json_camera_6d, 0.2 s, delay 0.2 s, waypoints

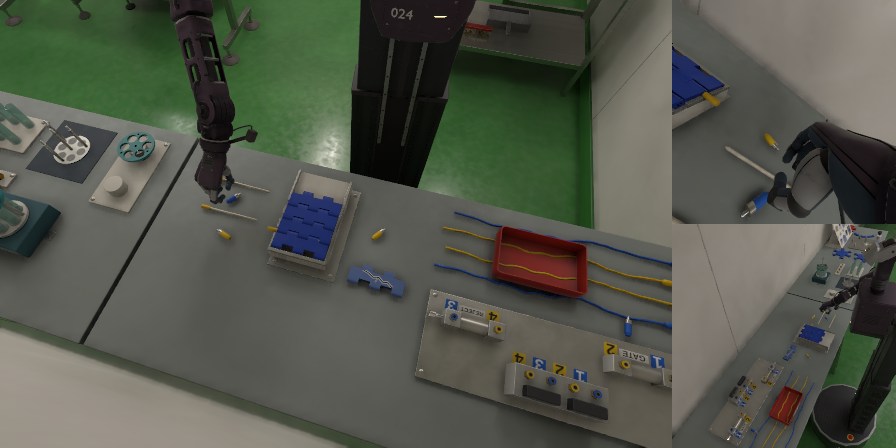R -266 -71 872, 7 50 86, -35 82 -45, 6, tips 14 25 89, 15 52 90, 5 36 62, -8 34 54, -18 33 49. Base. Camera 808, -2 -44 -90
{"arm": {"position": [-0.266, -0.071, 0.872], "rotation": [0.932, 0.273, -0.238, -0.355, 0.820, -0.450], "gripper": 0.006, "thumb": [0.014, 0.025, 0.089], "index": [0.015, 0.052, 0.090], "middle": [0.005, 0.036, 0.062], "ring": [-0.008, 0.034, 0.054], "little": [-0.018, 0.033, 0.049]}, "base": [0.000, 0.000, 0.000]}

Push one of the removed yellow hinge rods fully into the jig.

{"arm": {"position": [-0.325, -0.057, 0.900], "rotation": [0.935, 0.279, -0.218, -0.349, 0.829, -0.437], "gripper": 0.010, "thumb": [0.014, 0.023, 0.090], "index": [0.015, 0.056, 0.092], "middle": [0.006, 0.037, 0.063], "ring": [-0.008, 0.034, 0.055], "little": [-0.018, 0.032, 0.050]}, "base": [0.001, 0.001, 0.000]}
